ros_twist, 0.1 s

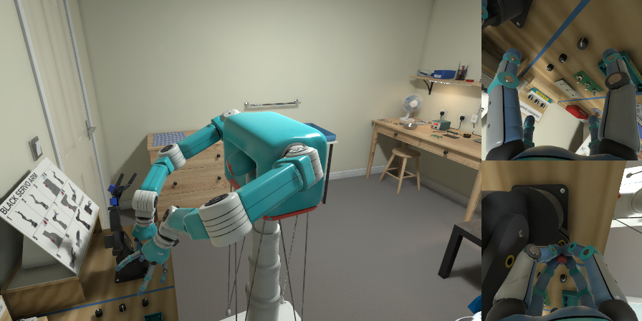R 496 -7 900, 12 -6 -99, -61 78 -12, 8, tips 0 -10 122, 9 0 123, 0 12 122, -12 0 122. L 517 144 934, 57 -6 -82, -82 10 -57, 126, tips 0 73 123, 73 0 123, 0 -73 123, -73 0 123. Base. Camera 504 897 1595, -37 -85 -38, -92 39 0

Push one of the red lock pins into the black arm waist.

right_twist: {linear: {x: -0.001, y: 0.000, z: -0.013}, angular: {x: 0.00, y: 0.00, z: 0.00}}
right_gripper: {position: 0.000}
right_thumb: {thumb_x: 0.000, thumb_y: -0.021, thumb_z: 0.016}
right_index: {index_x: 0.031, index_y: 0.000, index_z: 0.017}
right_middle: {middle_x: 0.005, middle_y: 0.025, middle_z: 0.020}
right_ring: {ring_x: -0.025, ring_y: 0.000, ring_z: 0.020}
left_twist: {linear: {x: 0.000, y: 0.000, z: 0.000}, angular: {x: 0.00, y: 0.00, z: 0.00}}
left_gripper: {position: 0.126}
left_thumb: {thumb_x: 0.000, thumb_y: 0.000, thumb_z: 0.000}
left_index: {index_x: 0.000, index_y: 0.000, index_z: 0.000}
left_middle: {middle_x: 0.000, middle_y: 0.000, middle_z: 0.000}
left_ring: {ring_x: 0.000, ring_y: 0.000, ring_z: 0.000}
cmd_vel: {linear: {x: 0.000, y: 0.000}, angular: {z: 0.00}}
